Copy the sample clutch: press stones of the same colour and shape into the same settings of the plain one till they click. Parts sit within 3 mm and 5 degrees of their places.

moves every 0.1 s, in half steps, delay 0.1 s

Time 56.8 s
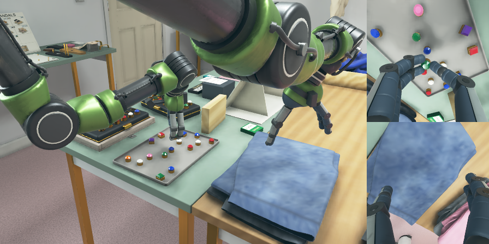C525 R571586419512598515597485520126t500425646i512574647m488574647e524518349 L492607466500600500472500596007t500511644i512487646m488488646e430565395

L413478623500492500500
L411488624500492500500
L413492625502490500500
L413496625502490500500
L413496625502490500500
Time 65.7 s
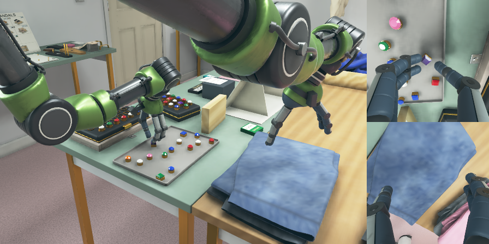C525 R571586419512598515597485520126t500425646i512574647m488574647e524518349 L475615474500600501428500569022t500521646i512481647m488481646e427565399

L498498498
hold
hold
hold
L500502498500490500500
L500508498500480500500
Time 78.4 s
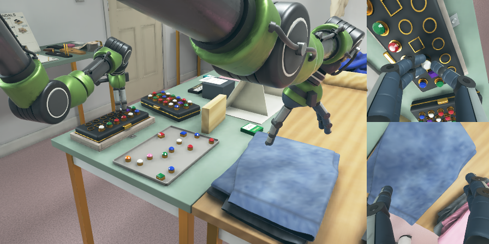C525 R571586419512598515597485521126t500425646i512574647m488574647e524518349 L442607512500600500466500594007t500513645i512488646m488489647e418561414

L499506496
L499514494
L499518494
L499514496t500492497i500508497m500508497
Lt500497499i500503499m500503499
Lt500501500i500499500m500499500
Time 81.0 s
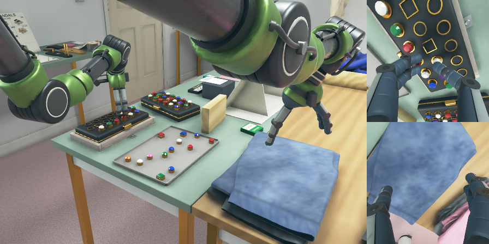C525 R571585418512598515597485520126t500425646i512574647m488574647e524517349 L443606507504600492466508594018t500517643i512481647m488481647e418561414

hold
Lt500506504
L498512489
L500492492t500507504
L515482487t500503502i500502500m500501500
L544482475498500500500t500496499i500505499m500505499
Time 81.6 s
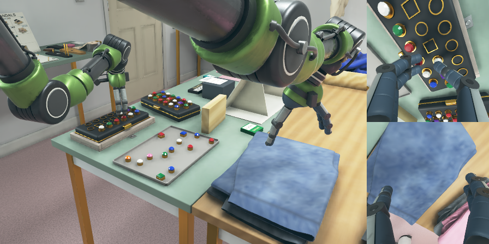C525 R571586419512598515597485520126t500425646i512574647m488574647e525517349 L444605506503600491466510593021t500521646i512482647m488482647e419561414

L580488458502500500500t500489496i500508498m500508498
L609496439506500501500t500486494i500511496m500511496
L625504430507500504500t500501500i500499500m500499500
L632512427509500504500m500496502
L620528433509500504500t500507503i500495502
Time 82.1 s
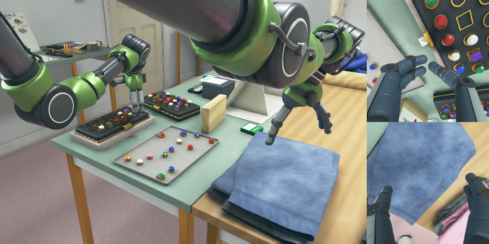C525 R571585419512598515597485520126t500425646i512574647m488574647e524518349 L462604497502600494466506594006t500512643i512489645m488489645e423562410

L599546445510500502500m500498501
L567552461508500502500
L540548476506500501500
L517534487
L505520495
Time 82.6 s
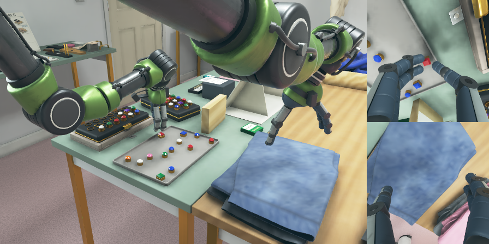C525 R571586419512598515597485521126t500425646i512574647m488574647e524518349 L479613488500600500465500594014t500516645i512485646m488485647e429562405

hold
hold
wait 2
L499506496
L497514495
L497518495
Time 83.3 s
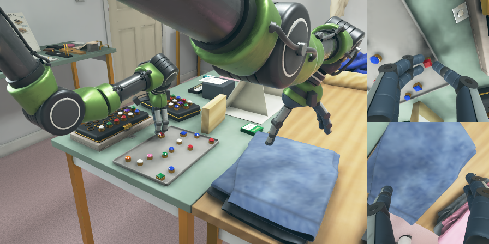C525 R571586419512598515597485520126t500425646i512574647m488574647e524518349 L479616488500600500465500594014t500516645i512485646m488485647e429563405

L499514496
L503508495
L508502489
L511498488
L511498488
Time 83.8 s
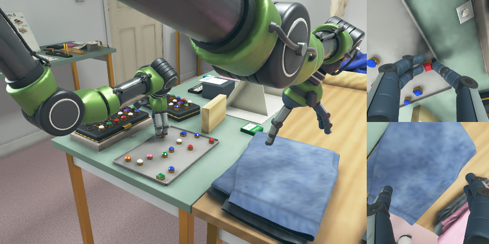C525 R571586419512598515597485520126t500425646i512574647m488574647e524518349 L479618487500600500465500594014t500516645i512485646m488485647e429563404

hold
L503496496t500504500i500496500m500496500
L498486498
L498476500502502500500m500496500
L499478504502510500500
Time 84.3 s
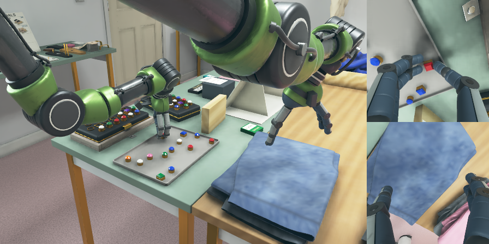C525 R571586419512598515597485520126t500425646i512574647m488574647e524518349 L481618486500600500466500594020t500520645i512482646m488482647e429563404

L503486507500522500500
L507494508500538500500
L509496508500548500500
L507496508500548500500
L505498505500538500500
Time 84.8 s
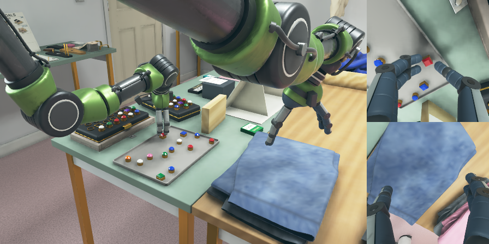C525 R571586419512598515597485520126t500425646i512574647m488574647e524518349 L482615487500600500486500599022t500520645i512481646m488481647e428563404

L504498503500524500500
hold
L500498498
hold
hold
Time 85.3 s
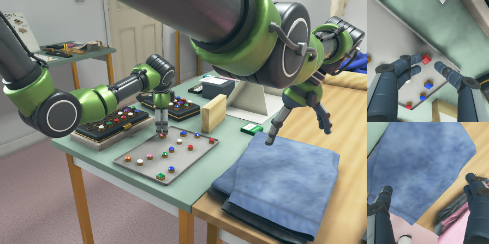C525 R571586419512598515597485520126t500425646i512574647m488574647e524518349 L482615488500600500500500600022t500520645i512481646m488481647e428563404

L496514497
L496526497502498498500t500497500i500503500m500504500
L495532495t500496500i500504500m500505500
L497524495500498500500t500496500i500504500m500505500
Lt500496500i500504500m500505500
Lt500501500i500504500m500502500
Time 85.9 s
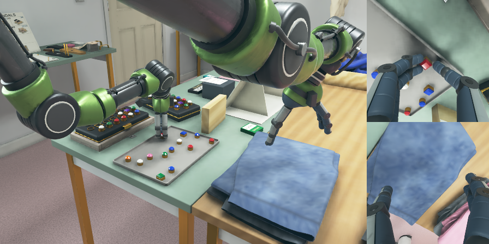C525 R571586419512598515597485520126t500425646i512574647m488574647e524518349 L482620488500600500499500600015t500517645i512485646m488485647e427564403

Lt500501500i500504500m500499500
L500498498t500496498i500502499m500504498
L500482500t500490497i500504498m500507498
L496460499t500490497i500504498m500507498
L483434505500498498500i500505498
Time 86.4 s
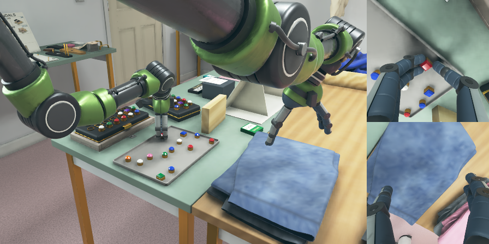C525 R571586419512598515597485521126t500425646i512574647m488574647e524518349 L482619488500600500499500600012t500516645i512487646m488486647e427564403

L461420510500496500500i500506498m500508497
L430424524500492500500
L403438535500492500500
L383462543500490500500
L372478545500490500500
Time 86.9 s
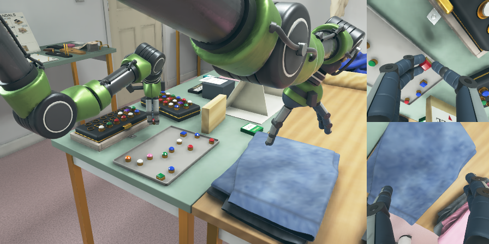C525 R571586419512598515597485520126t500425646i512574647m488574647e524518349 L473606492500600500496500600011t500515645i512487646m488486647e424564404

L370490546500488500500
L370496544502490500500
L383498541502490502500
L399504534502490502500
L430510524
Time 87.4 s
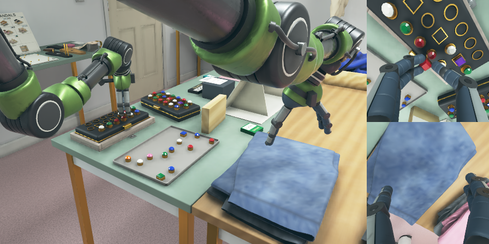C525 R571586419512598515597485521126t500425646i512574647m488574647e524518349 L444604502500600500488500599011t500515645i512487646m488486647e415565405

L456514513500494500500
L478512506
hold
hold
hold
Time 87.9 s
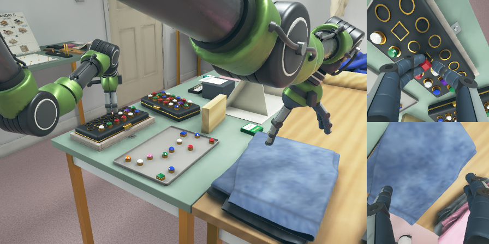C525 R571586419512598515597485520126t500425646i512574647m488574647e524518349 L437607505500600500485500599011t500515645i512487646m488486647e414565406

hold
L499506496502502500500
L499514494
L499518494
L499514496t500495498i500505498m500506498
Lt500498499i500502499m500502499
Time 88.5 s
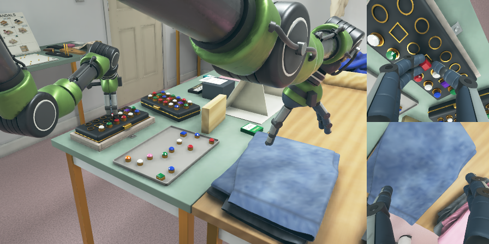C525 R571586419512598515597485521126t500425646i512574647m488574647e524518349 L436609505500600501485499599011t500515645i512487646m488486647e414565405

Lt500501500i500499500m500499500
Lt500502500i500497500m500497500
Lt500503500i500496501m500496501
hold
Lt500501500i500496501m500496501
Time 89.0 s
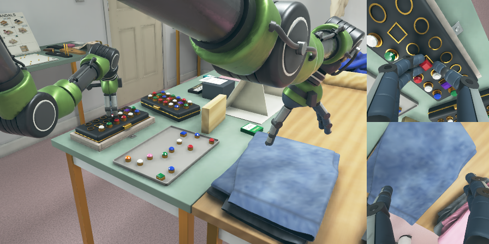C525 R571586419512598515597485521126t500425646i512574647m488574647e524517349 L436609505500600501485499599015t500518645i512485646m488485646e414565405

Lm500496501
Li500496501m500496501
Li500495501m500499500
L499496496
L499476496
